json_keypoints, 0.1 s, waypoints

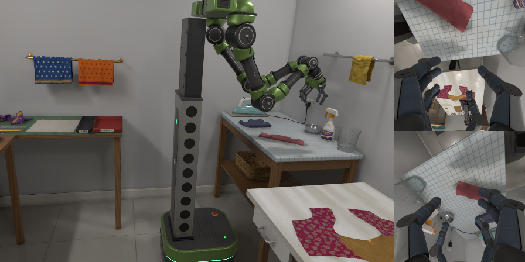R 607 -139 1158, 5 15 -99, -95 31 0, 69, tips 0 -44 145, 12 43 146, -12 42 146. L 635 -59 1158, -4 -15 -99, 97 -22 -1, 69, tips 0 44 145, 12 -43 147, -12 -42 147. Base. Camera -440 -1708 1478, 21 93 -30, 98 -20 6
{"right": {"points": [601.4, -156.9, 1276.3, 649.7, -152.8, 1157.8, 564.7, -125.3, 1157.8], "thumb": [0.0, -43.9, 145.3], "index": [11.5, 42.5, 146.5], "middle": [-11.5, 42.5, 146.5]}, "left": {"points": [640.0, -41.4, 1277.0, 678.1, -69.3, 1158.0, 591.1, -49.4, 1158.9], "thumb": [0.0, 43.8, 145.5], "index": [11.5, -42.6, 146.5], "middle": [-11.5, -42.5, 146.6]}, "base": [0.0, 0.0, 0.000]}

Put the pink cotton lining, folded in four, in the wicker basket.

{"right": {"points": [601.1, -157.3, 1276.0, 650.5, -153.3, 1157.9, 565.1, -126.4, 1157.0], "thumb": [0.0, -43.8, 145.3], "index": [11.5, 42.9, 146.5], "middle": [-11.5, 42.4, 146.5]}, "left": {"points": [640.2, -41.7, 1277.7, 679.1, -68.9, 1158.8, 591.7, -49.5, 1159.5], "thumb": [0.0, 43.5, 145.5], "index": [11.5, -42.4, 146.5], "middle": [-11.5, -41.4, 146.7]}, "base": [-5.0, 25.9, -0.024]}
